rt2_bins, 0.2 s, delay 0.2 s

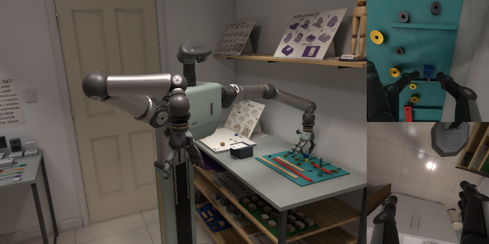R 378 -346 351, 0 -1 -100, 0 100 -1, 126, tips 0 -75 145, 23 74 147, 0 74 147, -23 74 147. L 282 788 47, 0 0 -100, 39 92 0, 34, tips 0 27 145, 23 -103 129, 0 -25 147, -23 -103 129. Base. Camera 1139 -971 800, -74 62 -27, 66 75 -5

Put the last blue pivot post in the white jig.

0 128 128 128 128 128 128 0 128 128 128 128 128 128 128 128 128 128 128 128 128 128 128 128 128 128 186 128 128 128 128 128 128 128 128 128 128 128 128 128 128 128
